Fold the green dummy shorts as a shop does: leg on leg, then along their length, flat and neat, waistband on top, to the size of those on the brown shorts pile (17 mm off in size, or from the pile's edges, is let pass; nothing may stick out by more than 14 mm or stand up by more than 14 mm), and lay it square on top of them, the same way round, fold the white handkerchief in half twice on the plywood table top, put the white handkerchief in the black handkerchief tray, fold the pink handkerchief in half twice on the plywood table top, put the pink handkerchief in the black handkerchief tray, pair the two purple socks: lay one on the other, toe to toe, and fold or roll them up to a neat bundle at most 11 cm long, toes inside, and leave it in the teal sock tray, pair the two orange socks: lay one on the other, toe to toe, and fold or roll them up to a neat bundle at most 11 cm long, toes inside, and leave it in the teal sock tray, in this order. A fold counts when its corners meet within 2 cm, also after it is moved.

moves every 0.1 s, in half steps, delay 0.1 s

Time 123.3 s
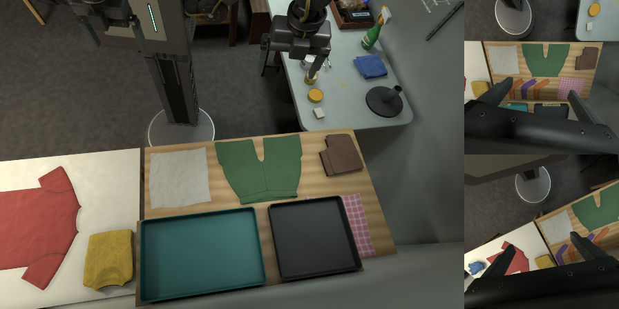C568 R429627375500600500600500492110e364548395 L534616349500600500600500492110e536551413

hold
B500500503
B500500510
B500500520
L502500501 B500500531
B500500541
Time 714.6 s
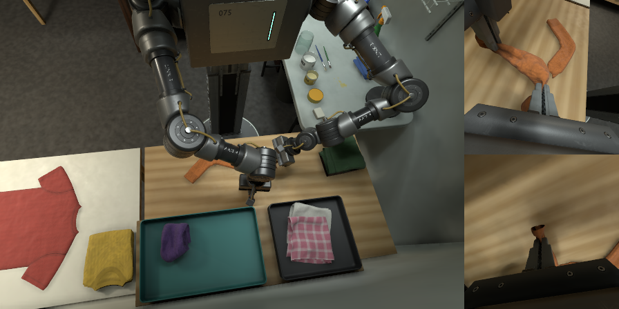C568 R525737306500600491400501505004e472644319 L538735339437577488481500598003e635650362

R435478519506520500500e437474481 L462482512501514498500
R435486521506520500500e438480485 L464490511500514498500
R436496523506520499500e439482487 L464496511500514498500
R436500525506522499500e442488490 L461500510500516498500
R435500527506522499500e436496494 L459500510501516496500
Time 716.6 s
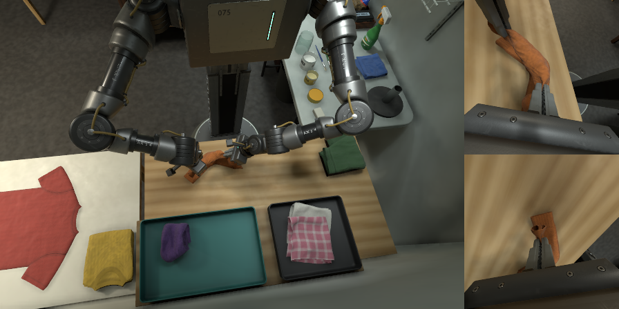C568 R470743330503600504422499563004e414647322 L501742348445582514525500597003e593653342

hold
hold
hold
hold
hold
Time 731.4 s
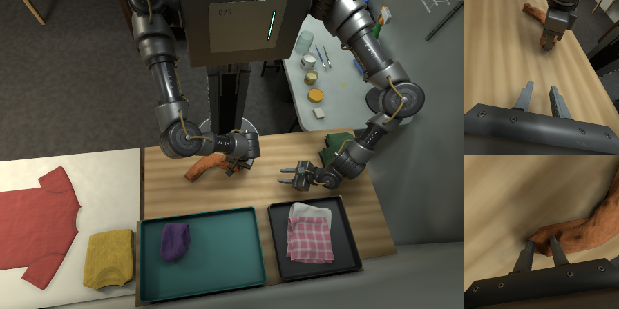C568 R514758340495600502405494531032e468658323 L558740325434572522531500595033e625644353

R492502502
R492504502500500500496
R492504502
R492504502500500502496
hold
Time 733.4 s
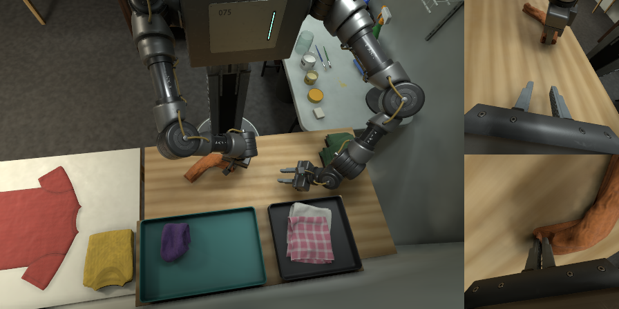C568 R510758341494600503405493531005e466657322 L558740325434572522531500595033e625644353

R496486501498500490500 L486502503
R496482501498500490500 L485500504
R494478501497500486500 L481502507
R493476504493500481500 L475504508
R488478503493500479500 L470504512
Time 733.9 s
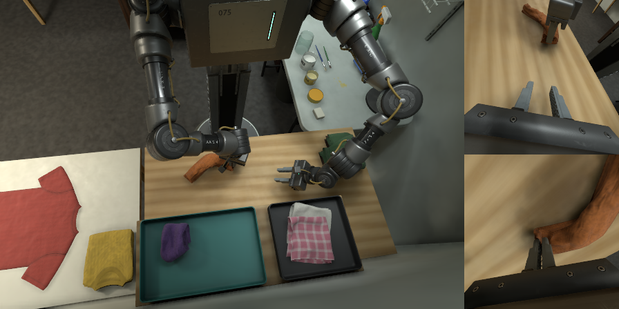C568 R509754341503600499405503531004e459656320 L554741326434572522531500595033e624644352

R486480503492500477500 L468504510
R486482503494500477500 L470504510
R485484506494500477500 L471504509
R485486506492500477500 L471504509
R485488506492500477500 L471504509
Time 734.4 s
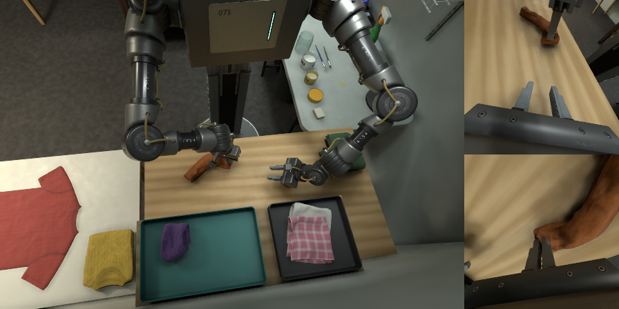C568 R506749342522597493408523530004e443656319 L546742328434572522531500595033e622646351

R485492506494500477500 L473504509
R485494504495500479500 L475504508
R488496503497500486500 L483502506
hold
R500500502500500498500
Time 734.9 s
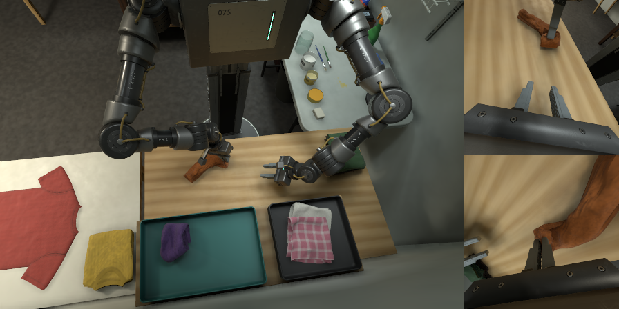C568 R502747343536592488412538529004e424660323 L541743330434572522531500595033e619648351

hold
hold
hold
hold
R498500500
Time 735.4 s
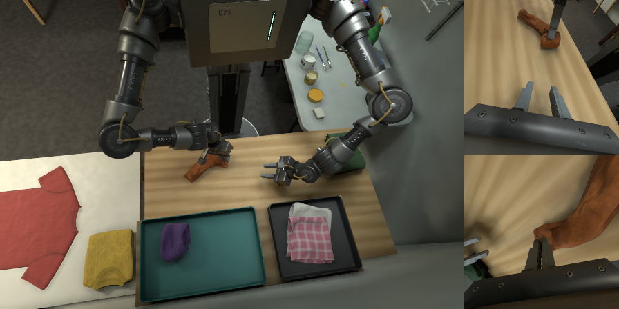C568 R502748344537592488412539529004e423660324 L541743330434572522531500595033e619648351

hold
hold
hold
R493500504496500491500 L486502503
R487500505493500481500 L473502509
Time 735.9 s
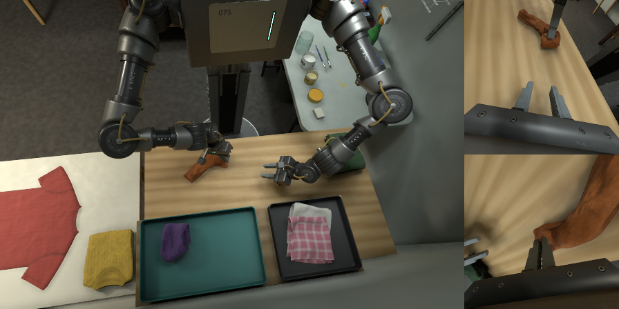C568 R502748344537592488413539529004e423660324 L541743330434572522531500595033e619648351

R479500507492500477500e409528546 L462502514
R479500505492500475500 L458502513
R479502507492500475500 L456504513
R481502505492500477500 L456506513
R481506505492500477500 L455508516
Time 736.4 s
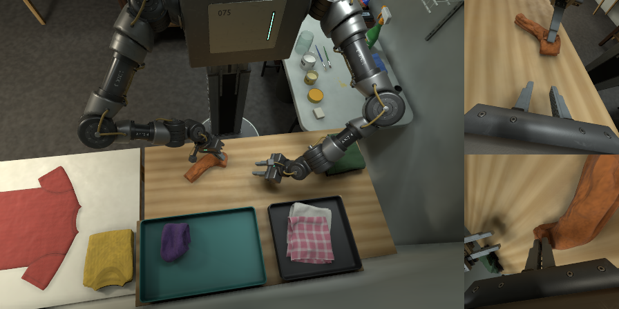C568 R498748346553583482421556526004e404667335 L531744333434572522531500595033e615651349

R481510505492500475500 L451508517
R481516507491500473500 L447508518
R481516505492500475500 L447510518
R485516504493500481500 L451510517
R488514503495500489500 L456508513
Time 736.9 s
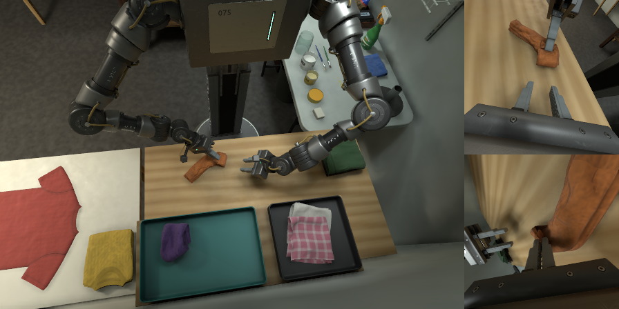C568 R493751347568569477434572521004e390673350 L518746338434572522531500595033e608655347

R492512502498500492500 L458508515
R494510501498500492500 L462508514
R497506503 L477506508
L490502502
hold
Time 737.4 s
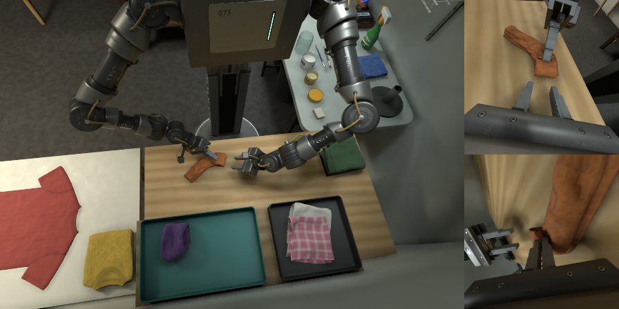C568 R491754347573564476439577520004e387675354 L510748341434572522531500595033e602659347

hold
R502500500
hold
R502500500
R504500499
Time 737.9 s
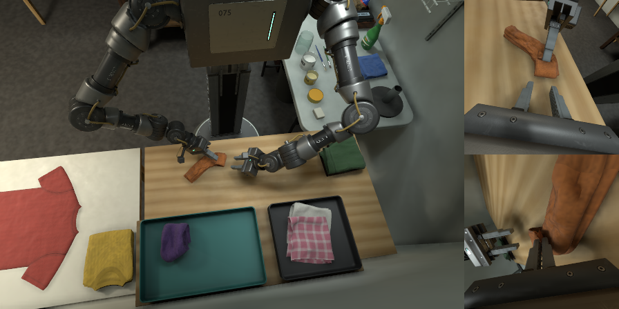C568 R491754347572564476439576520004e388675354 L510748341434572522531500595033e602659347

hold
hold
hold
R491500504 L478504510
R483500506 L457508519500502500497
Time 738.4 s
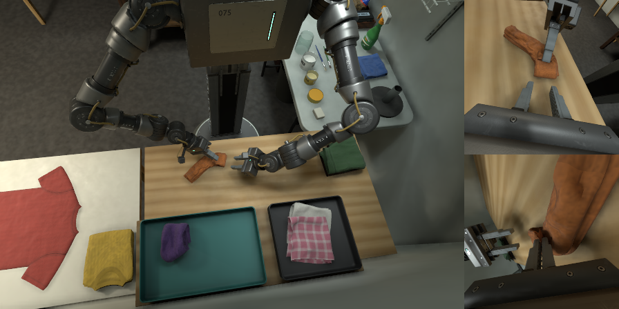C568 R492754347572565476439576520004e388675354 L510748341434572522531500595033e602659347

R483500506 L454510522
R488500503 L467510517500500500500
R492502502 L476510512
R494502501 L478512512
L478520510
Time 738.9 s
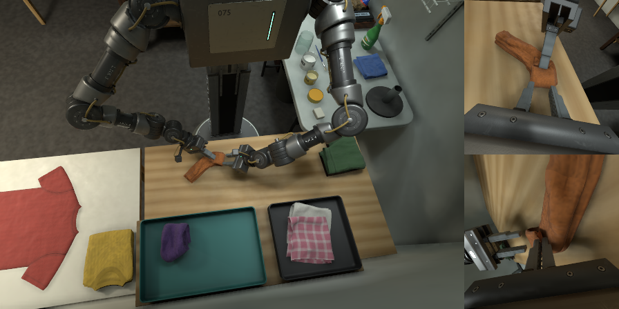C568 R488754348573564476439576520004e386674356 L501751345434572522532500595030e595662346

L477528508
L483524506
L492516502
L498510500
L500508500
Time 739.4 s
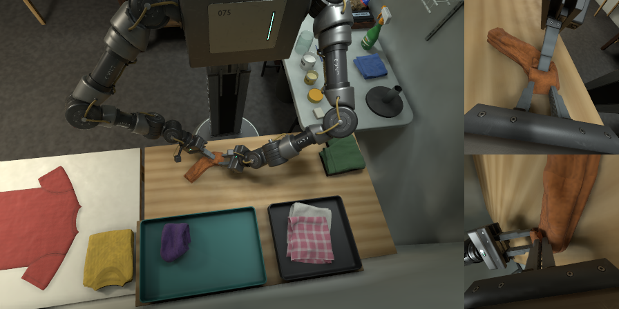C568 R488754348573564476439576520004e385674356 L497756347434572522531500595030e590667347

hold
hold
hold
hold
R502498500500500500511
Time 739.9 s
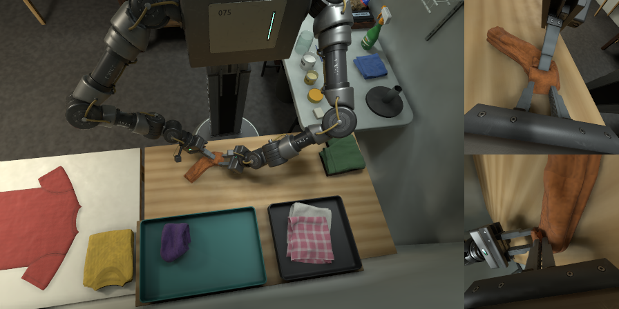C568 R488754348573564476439576520004e385674356 L497756347434572522531500595030e590667348

R502496500
R504496499
R502496500
R502496500
R500496500
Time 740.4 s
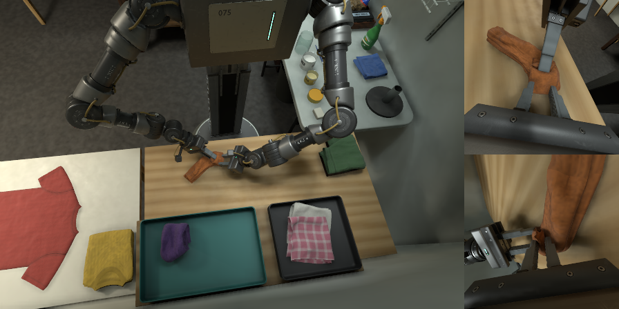C568 R488753348573564476439576520015e385674356 L497756347434572522531500595030e590667348

R494492501
R485484506
R473474509e475474506
R466466511500500502505e469464506
R466456511505500511500
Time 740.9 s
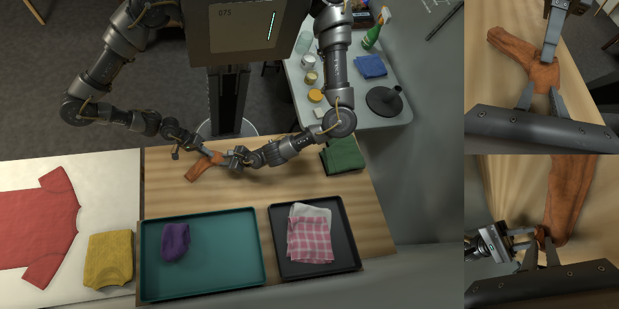C568 R485749349572565476438576520015e382671357 L497756347434572522531500595030e590667348

R470454510507500519500
R481468505504500515500
R493488504502500508500
hold
R500500500
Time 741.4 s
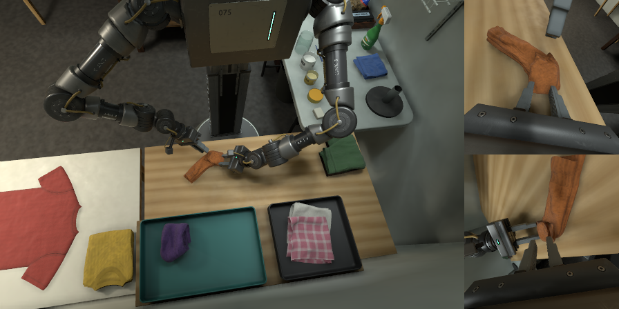C568 R480742351566572478431569522020e377663356 L497756347434572522531500595030e590667348

hold
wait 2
R500498500501500504504 L504488499
R502496500504500507510 L508474498
R508496500506500515500 L521464493
R515500500507500521506 L536464487
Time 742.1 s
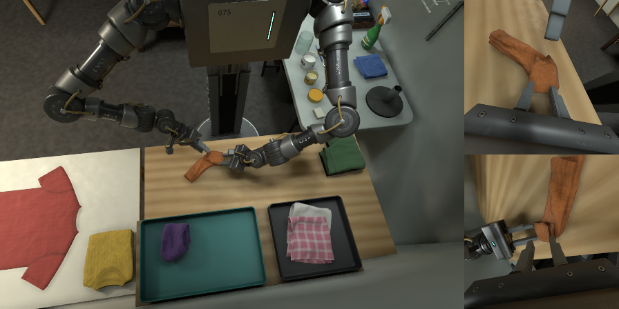C568 R480742351563575479429567523030e378662354 L498753346434572522531500595030e591666347

R520500497508500523500 L551464481
R524500496508500525503 L559468479
R526500495509500529500 L560472478
R526502495510500530504 L560478476
R525504494510500532500e652448393 L564482475e541466500
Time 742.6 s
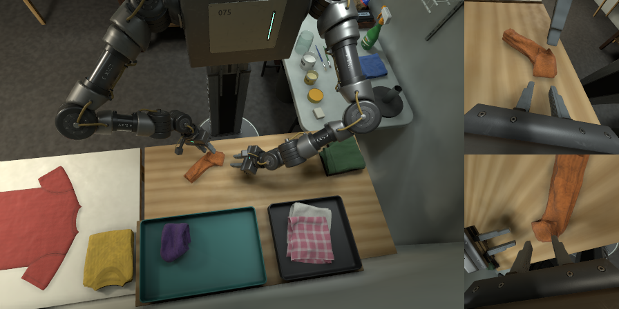C568 R485742351546588485417548528043e392659338 L511745341434572522531500595030e602658346

R523504494510500532503e666442406 L566486475
R523506494511500534500 L564486477
R523508494511500534500 L559490481
R523508494510500532500 L555492482
R521510495510500530500 L549492483
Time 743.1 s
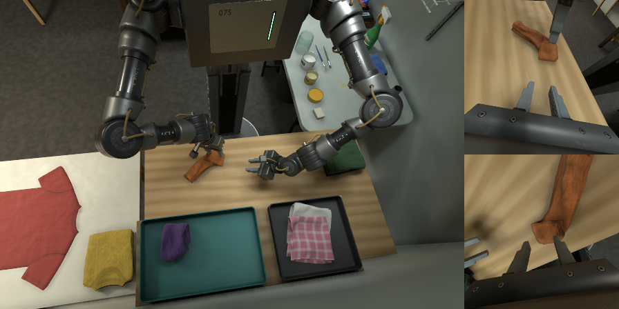C568 R491743349521598494407522531046e430647317 L527742335434572522531500595030e612651348

R519514495509500529500 L545494484
R521516495507500529500 L544494485
R521518495507500527500 L542498485
R520516497508500525500 L536498489
R512512499506500517500 L523500494
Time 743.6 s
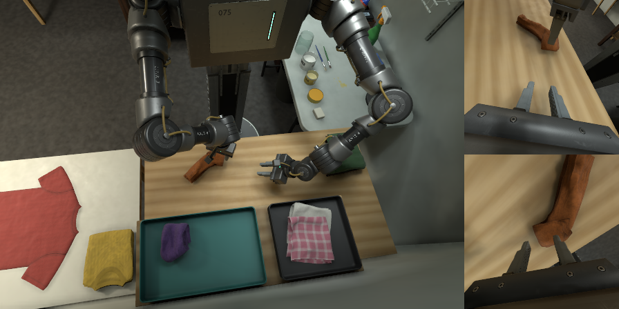C568 R496747347497600501405497532046e456644316 L538741331434572522531500595030e618647350

hold
hold
hold
hold
R500520502
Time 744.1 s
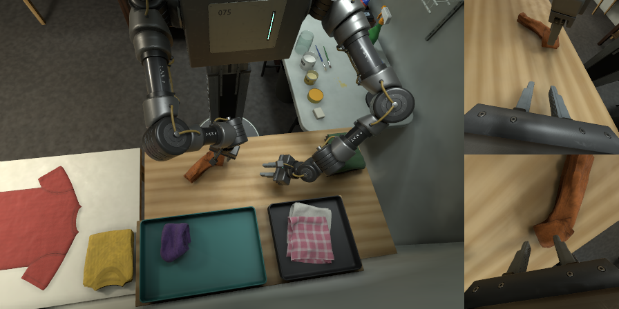C568 R497748347491600503406491532046e462644317 L540741331434572522531500595030e619647350

R500540502
R499546502
R498538500
R500528500
R500518500
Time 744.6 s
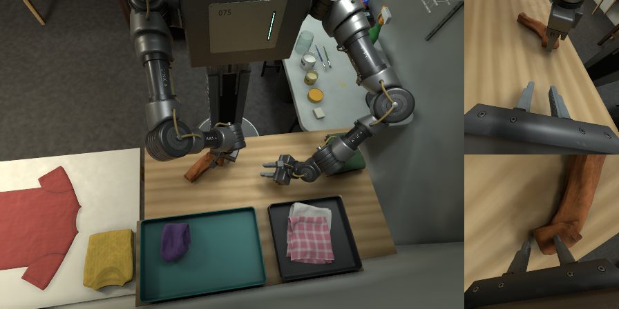C568 R497757347491600503406491532046e461651319 L540741331434572522531500595030e619647350

R500508500
R500506500500500500496
R498506500
R496504501500500500492
R496504501500500500500
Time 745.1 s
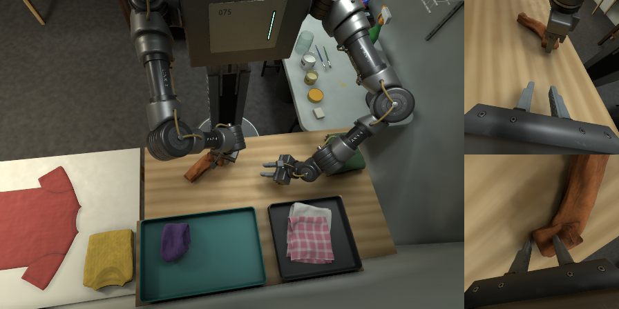C568 R497758347491600503406490531039e462652319 L540741331434572522531500595030e619647350

R496504501500500500496
R494504501500500502500
R494504501500500502495
R494504501
R494504501500500500496
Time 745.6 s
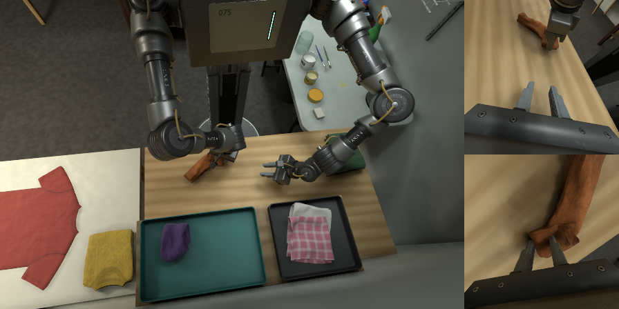C568 R496758348489599504406488531030e462652319 L540741331434572522531500595030e619647350

hold
R494504501500502502496
R492504502
R494504501500500500496
R493504504
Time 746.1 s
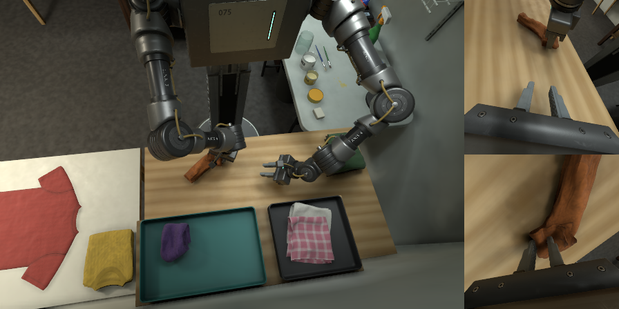C568 R495758348488599504406487532019e462652319 L540741331434572522531500595030e619647350

R495504503500500498496
R492506502
R494506501502500500497
R495504503
R494504501500500500493
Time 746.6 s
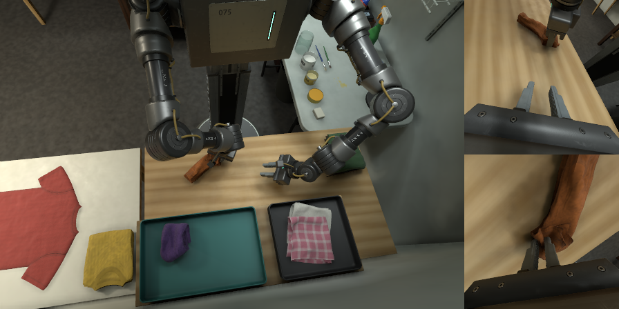C568 R494758348488599504406487531013e461652319 L540741331434572522531500595030e619647350

R492504502500500500493
R491504504
hold
hold
hold
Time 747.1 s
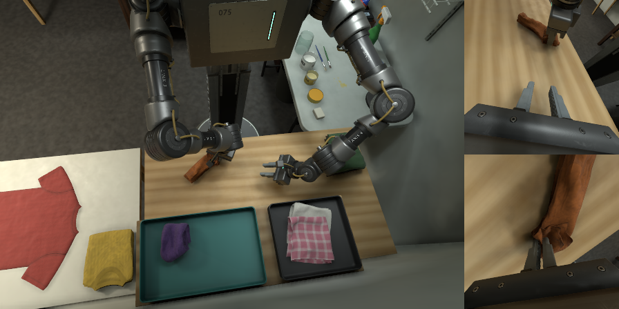C568 R493757349488599504406488531007e460652319 L540741331434572522531500595030e619647350

R498498500499500496500
R502492500498500492500
R502488500498500490500
R502486500497500488500
R500484500496492485500
R500484500495486479500
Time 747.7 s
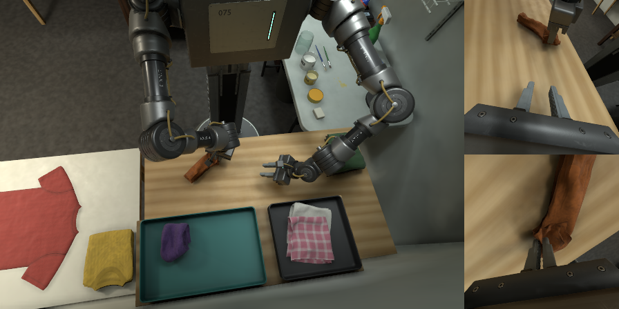C568 R493755349494600502405494531007e456651318 L540741331434572522531500595030e619647350

R500484500494482477500
R498486499496480476500
R498486499495480474500
R498488500495478474500
R497488503498476476500e403516515
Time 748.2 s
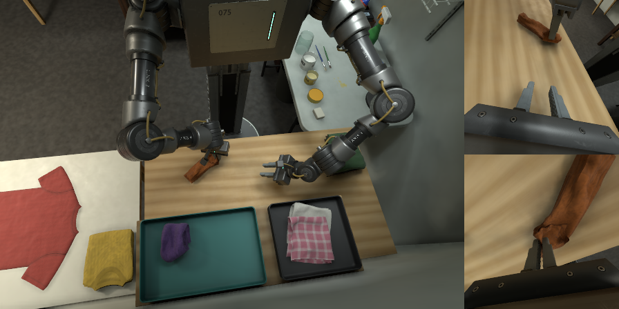C568 R493752348514599498402514516006e441650317 L540741331434572522531500595030e619647350

R496488501502472475500e393522525
R494490500502472477500e395518527
R494490500502470475500e412508527
R492490502502470475500
R494490500502470475500
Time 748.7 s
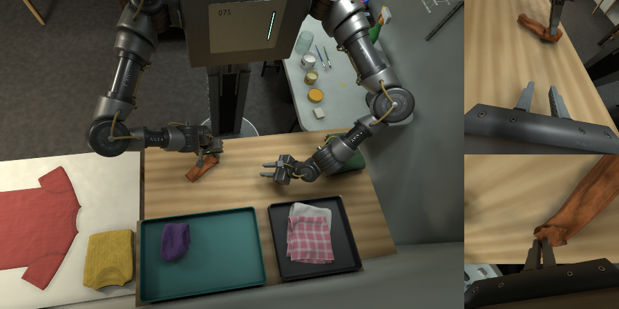C568 R492749349533594504406534494006e418653322 L540741331434572522531500595030e619647350

R494490500504470476500
R492490500504470476500
R492492500506470476500
R490492502509470477500
R490492501511468477500
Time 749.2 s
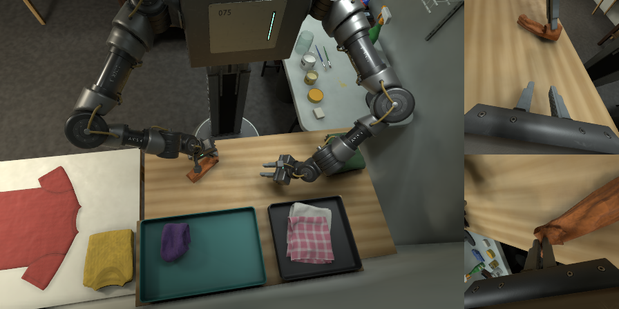C568 R490746349550585518420553473006e404652328 L540741331434572522531500595030e619647350

R490492501511468477500
R490494501513468478500
R490496501513470478500
R492498500512474482500
R492500502511478487500
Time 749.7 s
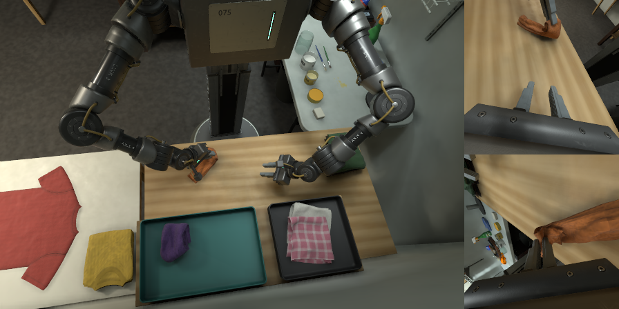C568 R487745349557571540441570459006e402652329 L540741331434572522531500595030e619647350

R492498502510482489500
R492500502510482489500
R494500501510482489500
R496500501510482489500
R498500500
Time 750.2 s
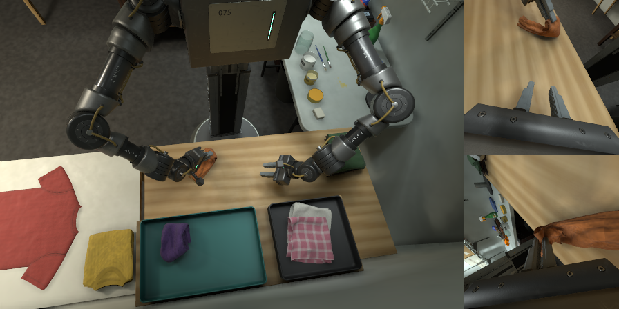C568 R485745349556561556457579457006e406653327 L540741331434572522531500595030e619647350

R498500499503496497500
R498500500
hold
hold
hold
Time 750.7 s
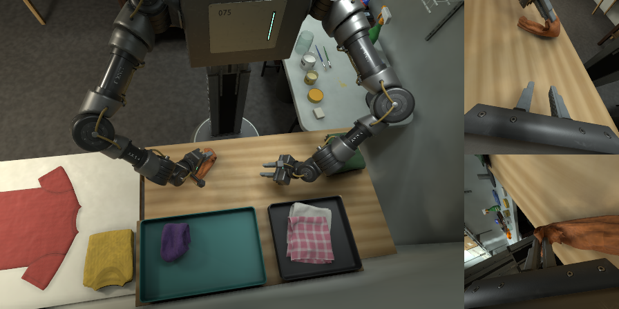C568 R485745349555557560461582458006e408653326 L540741331434572522531500595030e619647350

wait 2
R500506502501496498500
R499512502503492495500
R499514502505490495500
R498512499505490497500
R495508495503490497500
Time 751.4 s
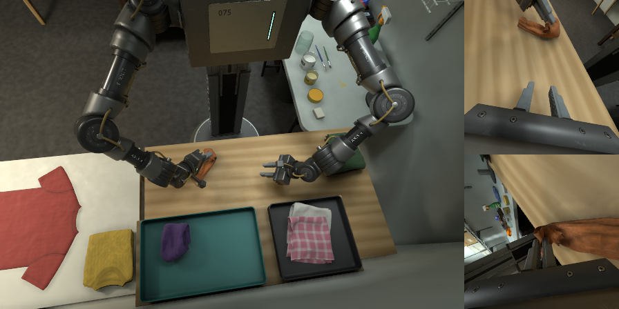C568 R485747349554555564465584458006e411655325 L540741331434572522531500595030e619647350

R492506494502492500500
R491504490500492500500
R491502488500492500500
R490504486e508502500
R491504488498498500500
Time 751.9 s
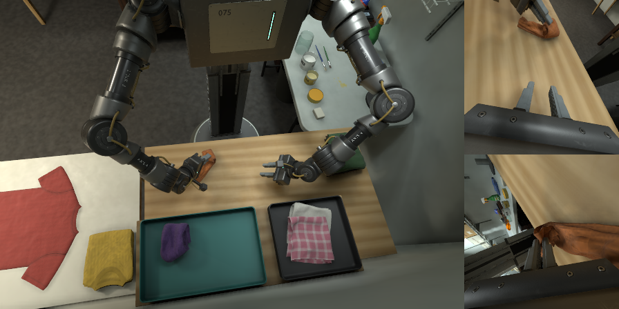C568 R483748347550553568469585457006e416655323 L540741331434572522531500595030e619647350

R488506487
R488504485499500502500
R490506486499500502500
R492508486
R493510487496500501500
